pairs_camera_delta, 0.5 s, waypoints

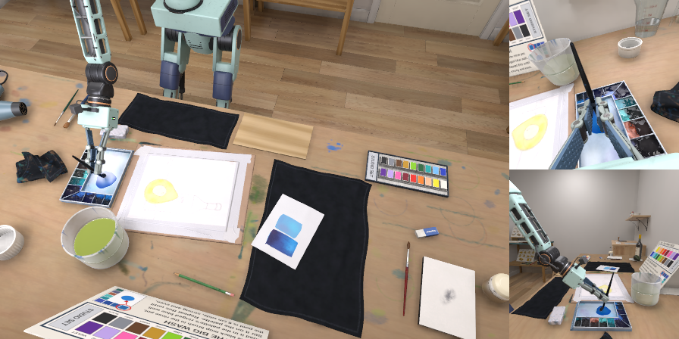R -481 -7 1043, -12 99 9, -99 -12 11, 8. Base. Camera 936, -2 -55 -84

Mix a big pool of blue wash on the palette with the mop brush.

position x=+7 y=+27 z=-17 rotation rx=+0.1 ry=+0.0 rz=+0.0 grip=-8 | base forward=+0 left=+0 turn_left=+0.0
